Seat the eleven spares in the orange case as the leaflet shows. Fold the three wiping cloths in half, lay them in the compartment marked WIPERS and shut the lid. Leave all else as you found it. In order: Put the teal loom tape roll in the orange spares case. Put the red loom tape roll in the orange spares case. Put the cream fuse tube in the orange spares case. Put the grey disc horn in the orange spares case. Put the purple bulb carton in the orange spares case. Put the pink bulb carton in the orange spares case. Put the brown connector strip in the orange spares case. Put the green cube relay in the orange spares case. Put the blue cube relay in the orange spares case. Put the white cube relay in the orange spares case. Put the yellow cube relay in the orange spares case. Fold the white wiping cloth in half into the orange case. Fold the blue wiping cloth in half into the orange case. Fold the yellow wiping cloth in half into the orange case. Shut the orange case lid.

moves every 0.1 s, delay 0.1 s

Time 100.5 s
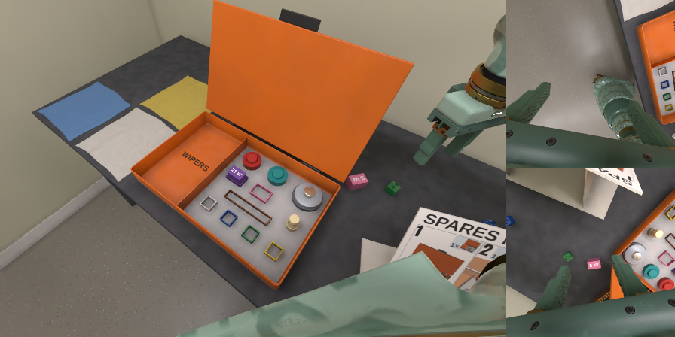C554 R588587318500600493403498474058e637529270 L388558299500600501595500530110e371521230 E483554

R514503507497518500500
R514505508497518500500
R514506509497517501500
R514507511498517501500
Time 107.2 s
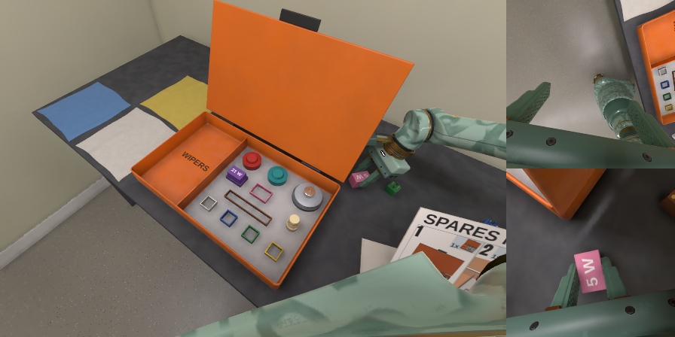C554 R581648345464593492479500598031e624561292 L388558299500600500595500530110e371521230 E483554

R504491500
R503494500
hold
hold
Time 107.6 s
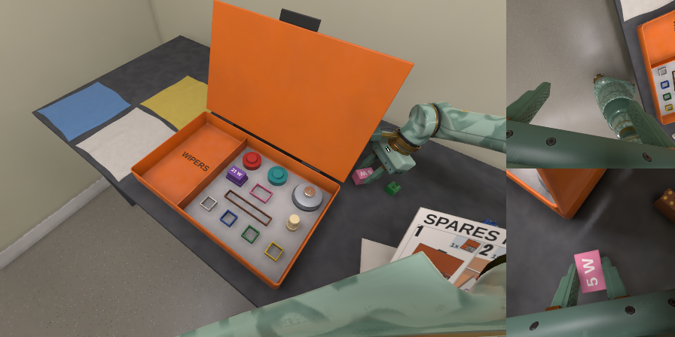C554 R583645346464593492479500598031e625559291 L388558299500600500595500530110e371521230 E483554

hold
R502493500
R505486500
R509479501
R511472501
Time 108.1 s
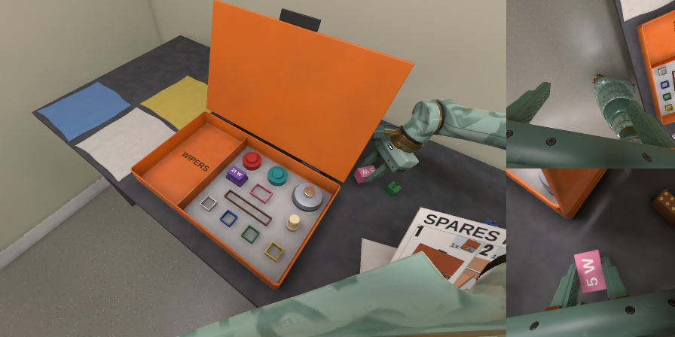C555 R584642346464593492479500598031e626557291 L388558299500600500595500530110e371521230 E483554

R516465501
R520461499
R524460497500498499500
R527461495501496498500
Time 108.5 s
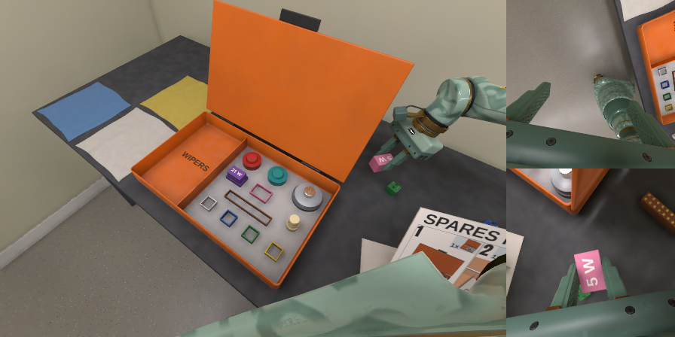C555 R591628346464593492479500598031e630549287 L388558299500600500595500530110e371521230 E483554

R530463493501495498500
R530465490500495497500
R525465486501495497500
R518466481501493497500
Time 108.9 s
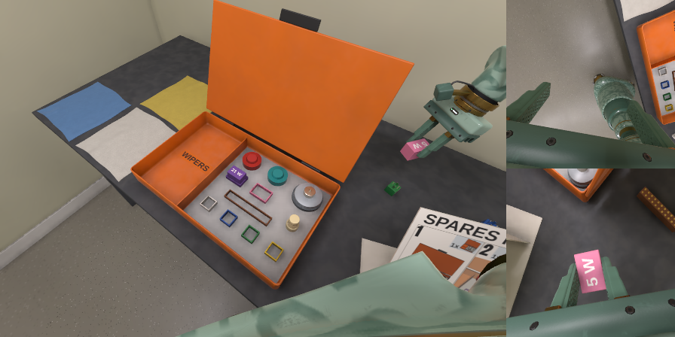C555 R603611344468594491473500596031e634539280 L388558299500600500595500530110e371521230 E483554

R507471480501488496500
R495477480502484496500e503489487
R485482479502483497500e503493487
R479484477502483497500e502491488
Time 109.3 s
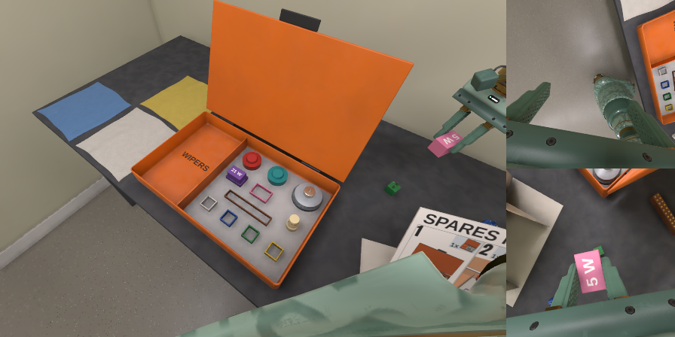C554 R607598335475596489456499590031e636531272 L388558299500600500595500530110e371521230 E483554

R476484476502482497500
R474484476502482497500
R473486477502483497500
R472488478502483497500
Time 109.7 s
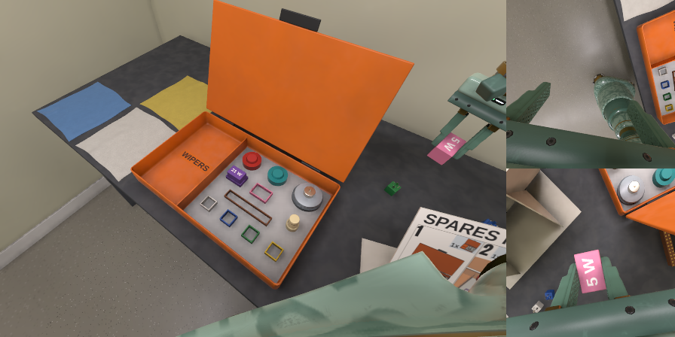C554 R597591325483598488434498575031e637527267 L388558299500600500595500530110e371521230 E483554

R471491483502482498500
R470495487501482498500
R470500492500482499500
R469505496498482500500
